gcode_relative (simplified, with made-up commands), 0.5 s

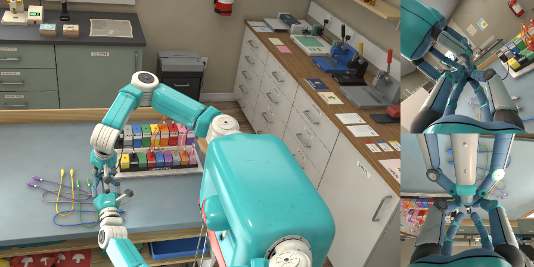R 428 -309 232, 3 -41 -91, 74 -60 30, 23, tips 0 -19 123, 19 0 123, 0 18 123, -18 0 123. L 427 -280 219, 7 -97 25, -100 -8 0, 5, tips 0 10 122, 6 0 122, 0 -8 122, -16 0 123. Base. Camera 463 745 1123, -26 -78 -56, -96 24 12

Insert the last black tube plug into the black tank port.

T1 G91 G1 X0.5 Y-2.0 Z0.1 A7.1 B0.5 C0.1 S36.0
T1 M100 (thumb) 0.0 -4.8 -0.2
T1 M100 (index) 3.4 0.0 0.2
T1 M100 (middle) 0.0 3.8 -0.3
T1 M100 (ring) -3.5 0.0 -0.2
T2 G91 G1 X0.0 Y0.0 Z0.0 A0.0 B0.0 C0.0 S0.0
T2 M100 (index) 1.2 0.0 1.3
